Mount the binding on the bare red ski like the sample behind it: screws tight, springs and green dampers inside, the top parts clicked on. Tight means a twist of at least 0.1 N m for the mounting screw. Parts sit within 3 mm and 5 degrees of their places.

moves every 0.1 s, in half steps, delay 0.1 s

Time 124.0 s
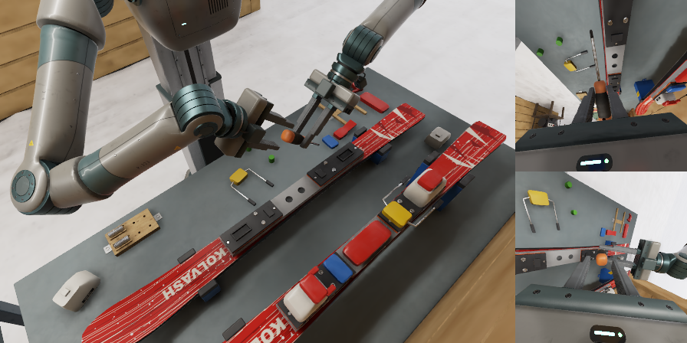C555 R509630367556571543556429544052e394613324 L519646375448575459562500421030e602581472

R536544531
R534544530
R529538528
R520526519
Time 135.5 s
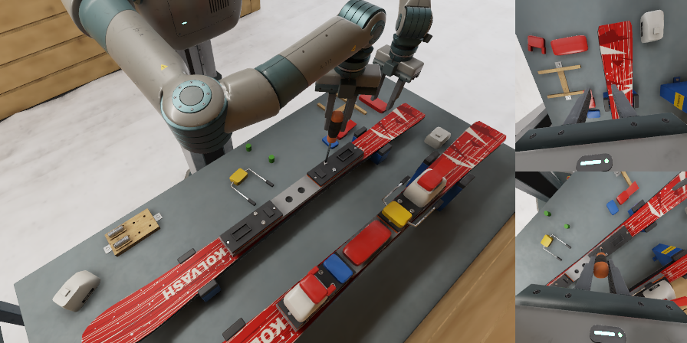C555 R543638380500600500599500483029e471581336 L595668435500600500562500422050e603570514

hold
hold
R497494501500486500500
R497486501500468500500
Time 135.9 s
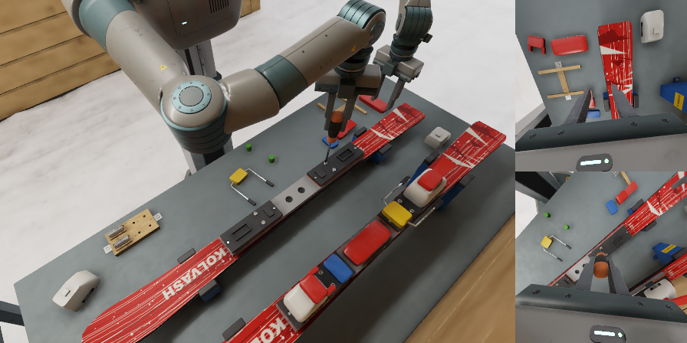C555 R543638380500600500599500483029e471581336 L596668435500600500562500422050e603570514

R497484501500428500500
R497486501500392500500e505474498
R497492501500366500500e502476496
R497496501500356500500e502476496
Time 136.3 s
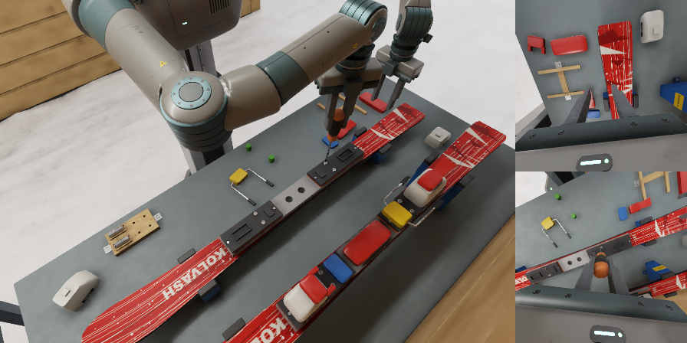C555 R543637380500600500597500525029e471578335 L596668435500600500562500422050e603570514

R497498501500352500500
R499498502500350500500
R499496502500350500500
R496498503500350500500
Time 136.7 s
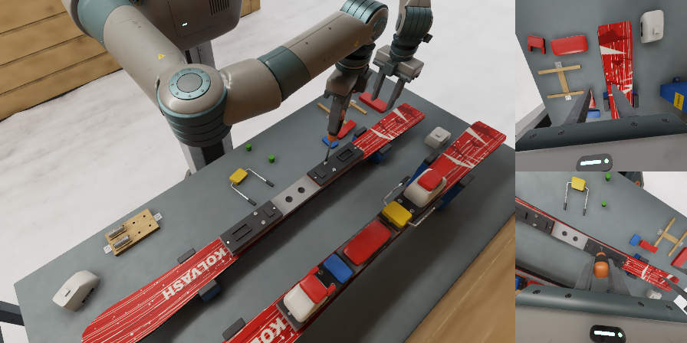C555 R543636380500600500536500593029e472574335 L596668435500600500562500422050e603571515

R496498503498350499500e504488502
R496498503499350497500
R496496503501350498500
R495498502500350500500e501482498
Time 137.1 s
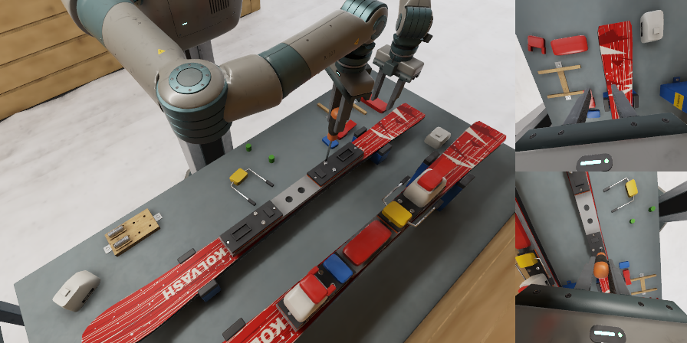C555 R543636381500600500453500588029e472573335 L596668435500600500562500422050e603570515

R496498500500350500500
R496498500498350499500
R496496503500350500500
R495496502500350500500
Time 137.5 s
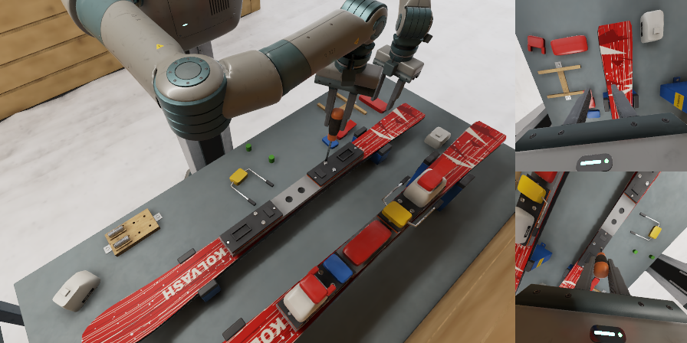C555 R543636381500600500403500523029e472570334 L596668435500600500562500422050e603571515

R495498502500350500500e500490500
R494498499501350498500
R494498499501350498500
R494498499501350498500
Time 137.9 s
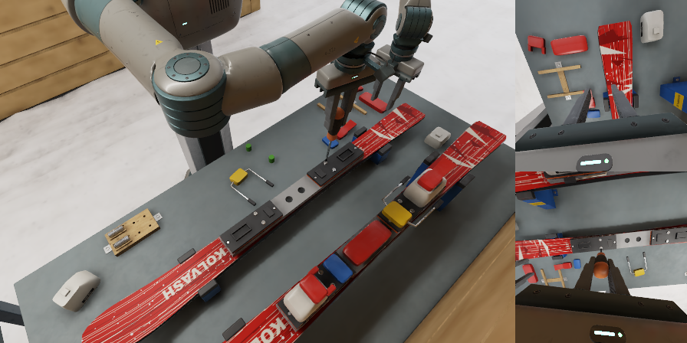C555 R543636381500600500419500441029e471569334 L596668435500600500562500422050e603570515

R496498500500350500500
R496498498498362499500
R497508501e502496501
R497516501500476500500
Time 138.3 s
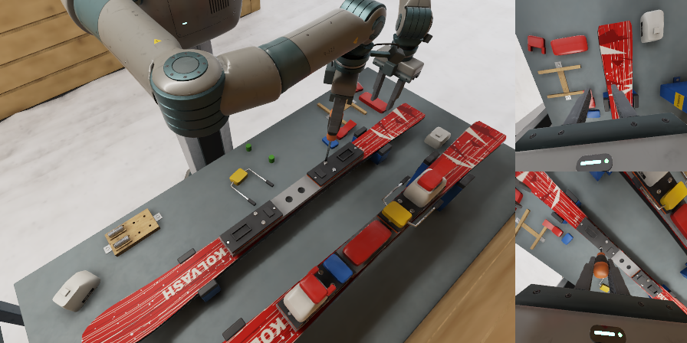C555 R543636381500600500477500403029e471568334 L596668435500600500562500422050e603570514

R497516501500550500500
R497508501500602500500
R497504501500632500500
R497504501500646500500
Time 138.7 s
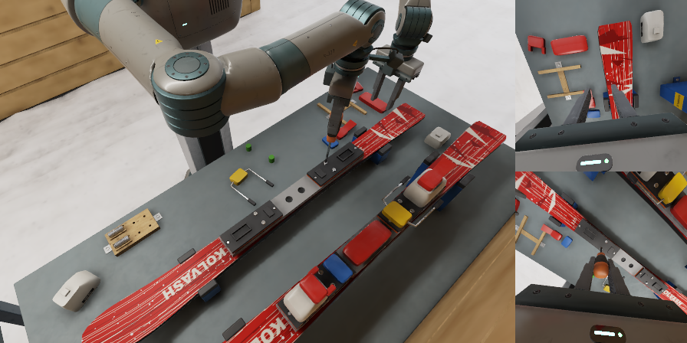C555 R543638381500600500453500412029e471569334 L595668435500600500562500422050e603571515

R497504501500650500500
R497504501500652500500e501512503
R497504501500652500500
R497504501500652500500
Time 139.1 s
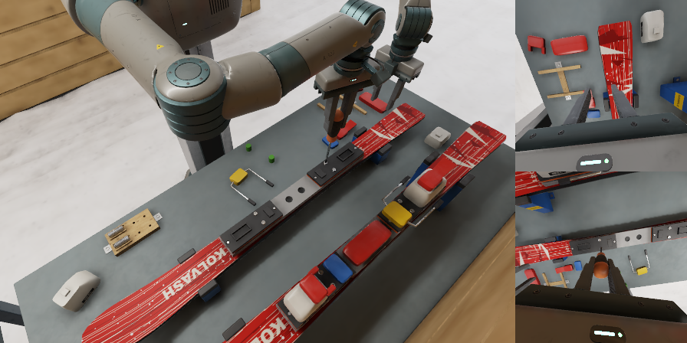C555 R543638381500600500401500486029e471571334 L596668435500600500562500422050e603570515

R498504499500652500500
R498504499500652500500
R498504499500652500500e501516503
R498504499500652500500
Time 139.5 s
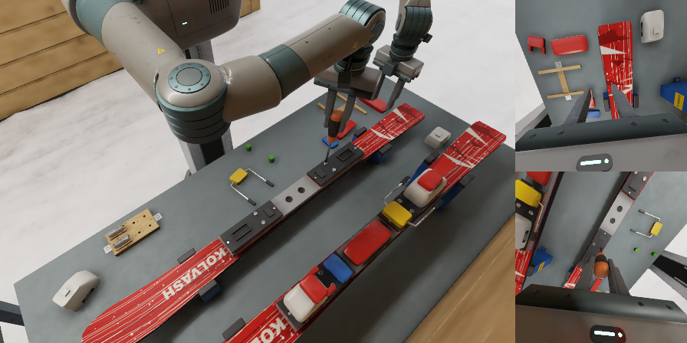C555 R543638381500600500418500558029e471573335 L595668435500600500562500422050e603570514

R498504499500652500500
R498504499500652500500
R496504498500652500500
R496504498500652500500
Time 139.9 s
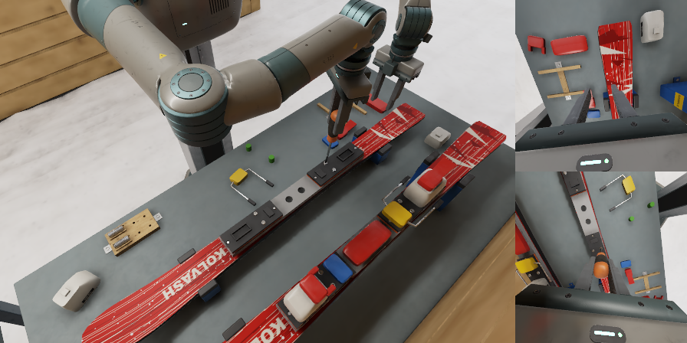C555 R543638381500600500501500600029e472576335 L596668435500600500562500422050e603571515

R496504498501652498500e498524504
R496504498501652498500
R496506498500652500500
R496506500500652500500e500520504
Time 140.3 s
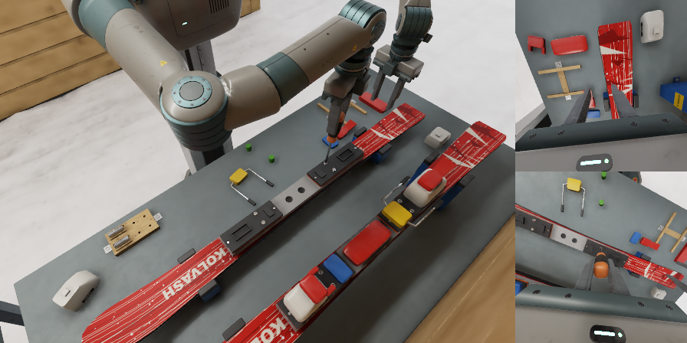C555 R543638380500600500569500573029e471579335 L595668435500600500562500422050e603570515

R496506500500652500500
R494506499500644500500
R496506500501604498500
R496504500501560498500
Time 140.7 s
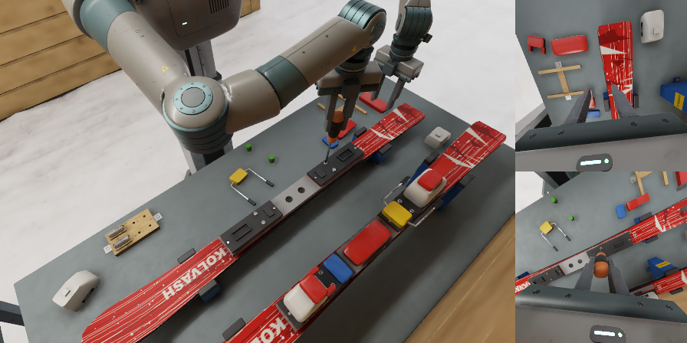C555 R543638380500600500600500499029e471581336 L595668435500600500562500422050e603570514

hold
hold
R497504501500502500500
hold
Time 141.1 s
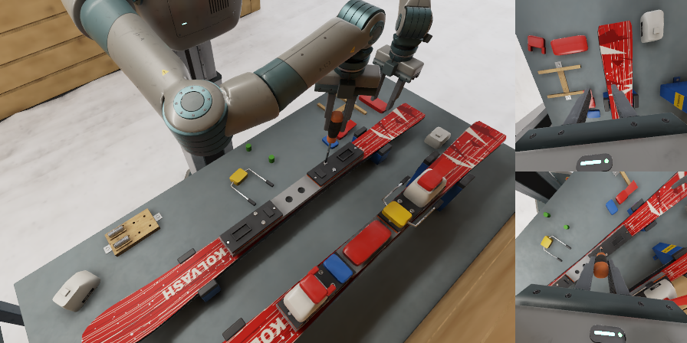C555 R543638380500600500598500482029e471583336 L595668435500600500562500422050e603570514

R497500501500494500500
R497490501500480500500
R497486501500450500500
R498484499500410500500
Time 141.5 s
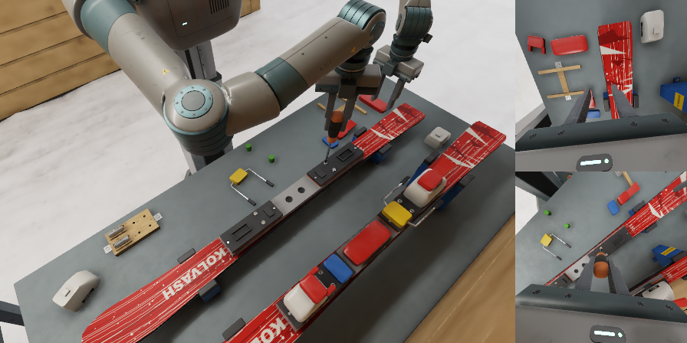C555 R543638380500600500600500493029e471582336 L596668435500600500562500422050e603570515

R497490501500378500500
R497494501500360500500
R497498501500352500500e502474496
R497498501500350500500
